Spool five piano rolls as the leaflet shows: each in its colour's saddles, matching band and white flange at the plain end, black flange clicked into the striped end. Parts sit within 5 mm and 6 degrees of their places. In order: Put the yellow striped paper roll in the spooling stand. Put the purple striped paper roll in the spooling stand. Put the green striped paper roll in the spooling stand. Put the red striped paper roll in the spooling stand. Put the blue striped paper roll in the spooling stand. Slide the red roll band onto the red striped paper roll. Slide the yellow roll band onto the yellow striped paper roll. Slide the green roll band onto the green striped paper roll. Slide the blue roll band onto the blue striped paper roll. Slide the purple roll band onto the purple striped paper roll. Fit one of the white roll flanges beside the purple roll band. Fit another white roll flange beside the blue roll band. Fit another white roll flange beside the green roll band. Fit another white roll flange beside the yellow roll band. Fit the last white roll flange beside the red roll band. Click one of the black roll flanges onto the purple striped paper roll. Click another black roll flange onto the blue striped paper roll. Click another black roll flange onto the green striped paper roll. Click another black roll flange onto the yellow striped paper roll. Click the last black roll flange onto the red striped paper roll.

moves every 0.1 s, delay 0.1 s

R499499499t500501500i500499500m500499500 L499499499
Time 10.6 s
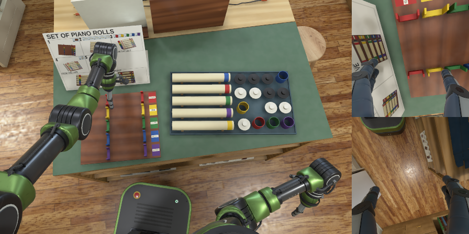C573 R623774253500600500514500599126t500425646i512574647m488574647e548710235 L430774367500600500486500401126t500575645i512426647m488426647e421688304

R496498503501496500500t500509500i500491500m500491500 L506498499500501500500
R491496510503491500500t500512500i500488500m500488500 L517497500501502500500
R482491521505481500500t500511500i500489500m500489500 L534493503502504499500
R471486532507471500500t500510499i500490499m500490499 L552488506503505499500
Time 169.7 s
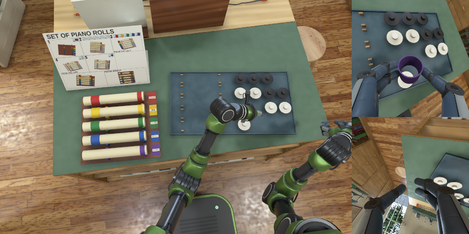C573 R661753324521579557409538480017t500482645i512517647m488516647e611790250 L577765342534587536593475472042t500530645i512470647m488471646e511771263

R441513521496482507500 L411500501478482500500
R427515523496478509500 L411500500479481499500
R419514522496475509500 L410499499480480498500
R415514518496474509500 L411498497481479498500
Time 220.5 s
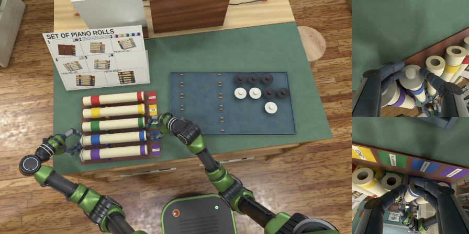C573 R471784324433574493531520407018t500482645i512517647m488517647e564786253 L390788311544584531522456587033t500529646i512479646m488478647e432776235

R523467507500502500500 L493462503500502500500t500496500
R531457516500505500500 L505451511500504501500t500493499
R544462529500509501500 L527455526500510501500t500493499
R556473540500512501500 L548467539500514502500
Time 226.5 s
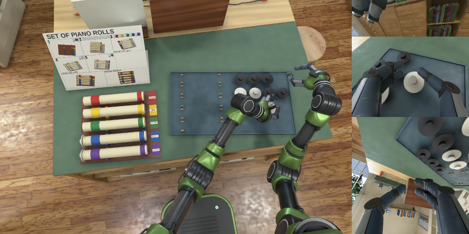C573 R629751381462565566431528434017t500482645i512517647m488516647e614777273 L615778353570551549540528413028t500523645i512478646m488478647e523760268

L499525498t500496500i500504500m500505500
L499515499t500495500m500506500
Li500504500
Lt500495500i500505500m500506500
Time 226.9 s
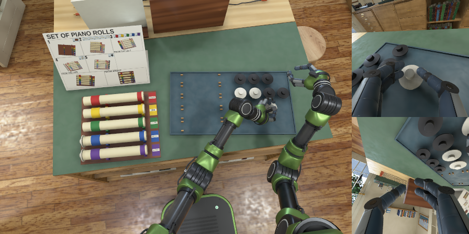C573 R629751381462565566431528434017t500482645i512517647m488516647e614777273 L615786352570551549540528413023t500521645i512481646m488481647e522761267

Lt500495500m500503499
Lt500495500i500504500m500501499
Lt500501500i500505500
Lt500501500
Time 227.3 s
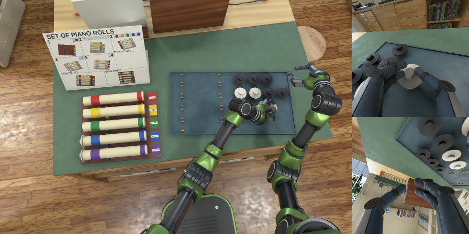C573 R629751381462565566431528434017t500482645i512517647m488516647e614777273 L615786352570551549540528413015t500516646i512485646m488482647e522761267

Li500505500
Li500505500m500501500
Li500505500
Li500505500
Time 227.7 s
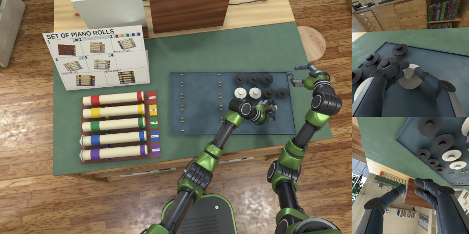C573 R629751381462565566431528434017t500482645i512517647m488516647e614777273 L615786353570551549540528413013t500516645i512490647m488481647e522761267

Lt500498499i500501499m500503499
Lt500493498i500503498m500507498
Lt500489495i500506496m500510496
Lt500488495i500507497m500512496
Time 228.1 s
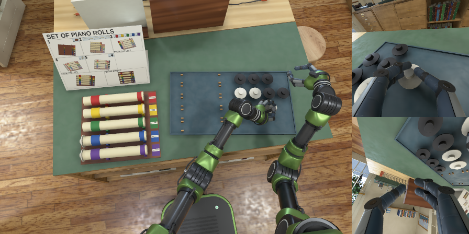C573 R629751381462565566431528434017t500482645i512517647m488516647e614777273 L615786352570551549540528413010t500515645i512494646m488481647e522761267

L499497498t500490496
L499487498t500496499i500500501m500510497
L498473499500499500500t500499501i500496502m500508498
L494453502498498500500t500499500
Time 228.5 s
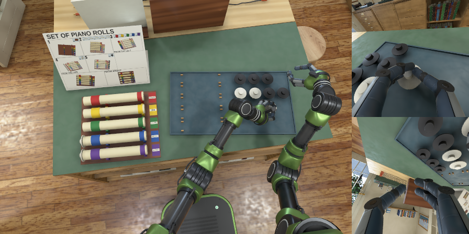C573 R629751381462565566431528433017t500482645i512517647m488516647e614777273 L615786352570551549540528413005t500512644i512500643m488481647e522761267

L486441506494495501500
L465446514485488503500t500495498i500499500
L444460522475480506500
L427476525468475507500
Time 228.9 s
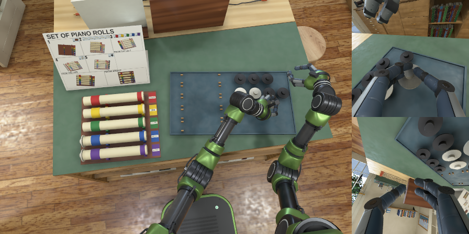C573 R629751381462565566431528434017t500482645i512517647m488516647e614777273 L611770354567555550545523414008t500515645i512496645m488482647e522758270

R497499499 L417486524465472507500
R489501500499498500500 L413493518464471507500t500496499
R477503501498496500500 L411497513464471507500t500495498i500501500
R458506501497492500500 L410499508464471506500t500494498i500502500m500509497
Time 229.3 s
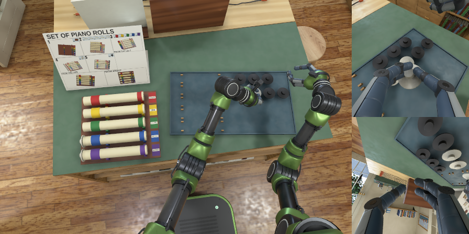C573 R629751381462565566431528433017t500482645i512517647m488516647e613777273 L586765362549577542567498426008t500514645i512497645m488482647e515753277

R440508501496489501500 L409501504464471506500t500492497i500503499m500510497
R427510500495487501500 L408502501465471505500t500491497i500503499m500511497
R419511498495486501500 L408501499466471504500t500491496i500503498m500512496
R416511495495486502500 L408500498468471503500t500495498i500499500m500509497
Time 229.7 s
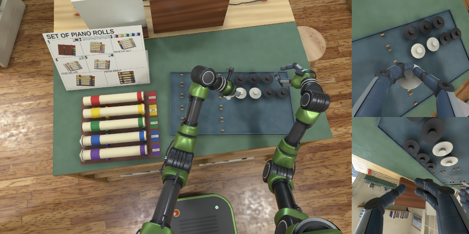C573 R613754382455567559438524425017t500482645i512517647m488516647e608778274 L557766364533592521587479456006t500513645i512499644m488481647e503751283

R415511492495486502500 L408499498469470502500t500498499i500497501m500509497
R416511489495486502500 L408498498472471501500
R416510487495486502500 L408497499474471501500
R416510485495486502500 L407495499477472500500t500496499m500508497
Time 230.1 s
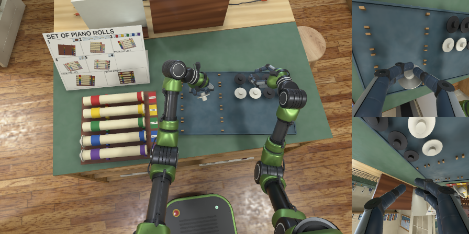C573 R586758380446569548450519416017t500482645i512517647m488516647e599779274 L528766364527596498596473495007t500514645i512498644m488482647e489750286

R416510483495486501500 L407494499480472499500
R416510481496485501500 L407494499483473499500
R417510479496485501500 L408493498485473499500
R418510477496485501500 L408494497487474499500
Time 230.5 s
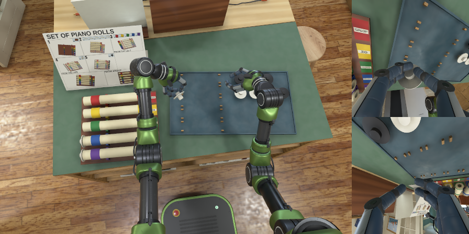C573 R556762375438571534465513407017t500482645i512517647m488516647e587780273 L495764364532593483591475534008t500515645i512497644m488482647e470747286

R419510475497486500500 L408494495489475499500
R420510472497486500500 L408495492491476499500
R420510470497486499500 L408495489492477499500
R421510468497486499500 L409496485494478499500
